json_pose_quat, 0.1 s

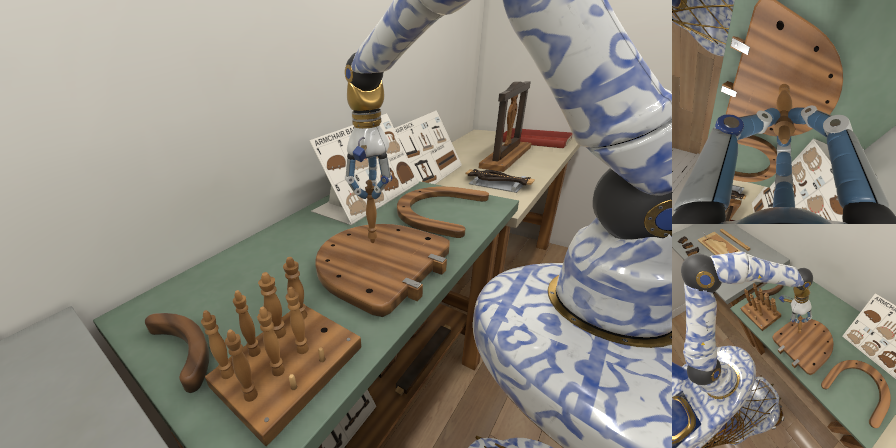R 520 -43 228, 0 0 -100, 100 -7 0, 13, tips 0 -14 146, 13 7 146, -13 7 145. Base. Camera 85 533 537, 61 -64 -47, -75 -65 -9
{"arm": {"position": [0.520, -0.043, 0.228], "rotation": [0.002, -0.731, -0.682, 0.000], "gripper": 0.013, "thumb": [0.000, -0.014, 0.146], "index": [0.013, 0.007, 0.146], "middle": [-0.013, 0.007, 0.145]}, "base": [0.000, 0.000, 0.000]}

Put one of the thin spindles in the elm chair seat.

{"arm": {"position": [0.530, -0.096, 0.228], "rotation": [-0.002, -0.732, -0.682, 0.000], "gripper": 0.000, "thumb": [0.000, -0.006, 0.142], "index": [0.002, 0.001, 0.140], "middle": [-0.002, 0.001, 0.140]}}
